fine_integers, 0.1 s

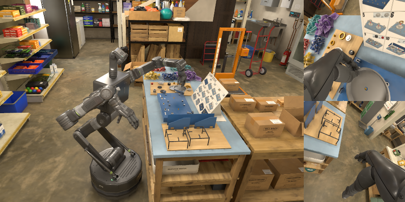R 391 -401 243, 0 0 -100, 99 17 0, 96, tips 15 -12 123, 21 106 124, 4 106 125, -13 107 122, -28 104 102. L 471 423 163, -2 -26 -97, -7 -96 26, 0, tips 16 -42 124, 21 -53 126, 4 -53 124, -12 -48 121, -28 -50 109. Base. Camera 919 -1264 962, -35 80 -49, 91 42 3
39110,-40101,24267,20259,24010,36,9600,1497,-1204,12307,2111,10565,12424,395,10633,12532,-1254,10668,12163,-2815,10435,10223,47118,42275,16300,28773,-1061,-134,0,1563,-4217,12394,2129,-5297,12595,433,-5298,12435,-1211,-4777,12138,-2794,-5016,10934,0,0,0

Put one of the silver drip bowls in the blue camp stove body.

39145,-40165,24226,20270,24022,44,9600,1492,-1200,12307,2113,10562,12425,393,10631,12533,-1256,10666,12164,-2816,10434,10224,47494,41612,16124,28766,-1311,-175,36,1857,-7528,10590,1857,-2818,11298,508,-4528,11994,-1158,-4517,12009,-2786,-5013,10935,-3,-11,-1
